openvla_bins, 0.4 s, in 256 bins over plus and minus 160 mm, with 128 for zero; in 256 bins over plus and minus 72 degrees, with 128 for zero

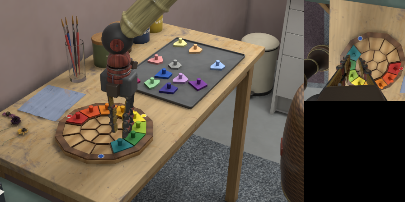R -90 75 1375, -1 85 53, -92 -21 32, 27. Base. Camera 1721, 0 -85 -53

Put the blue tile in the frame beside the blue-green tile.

148 89 179 128 159 148 52 128 128 128
